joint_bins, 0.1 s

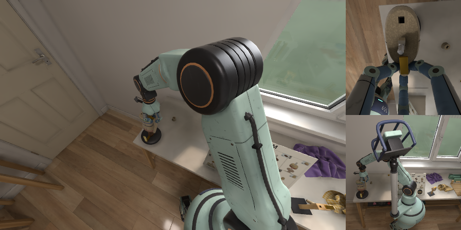R joints -31 31 92 -3 54 97, 448 271 241, -3 -1 -100, 43 -90 -1, 17, tips 0 -14 147, 15 9 147, -15 9 147. Torso joints 304. Base. Camera 45 202 790, 61 -6 -79, -10 -99 0

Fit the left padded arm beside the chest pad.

128 128 128 128 128 128 44 128 126 128 129 128 128 126 128 128 128 128 128 128
